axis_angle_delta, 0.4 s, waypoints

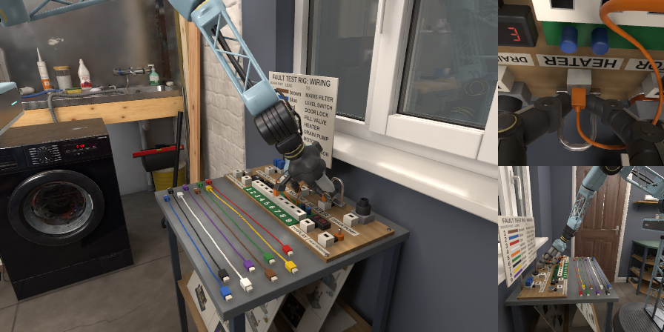R 877 -99 59, 59 3 -81, -4 100 1, 10, tips 0 -21 175, 30 95 176, 0 12 178, -30 95 176. Base. Camera 354 -707 447, 40 84 -36, 90 -44 -2

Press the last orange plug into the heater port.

position: 0.0 0.0 0.2; rotation: -0.83 0.51 0.22 0.3; gripper: 1.6; thumb: 0.0 -0.4 0.0; index: 0.0 0.0 0.0; middle: 0.0 0.4 0.0; ring: 0.0 0.1 0.0
base: 0.0 0.0 0.0
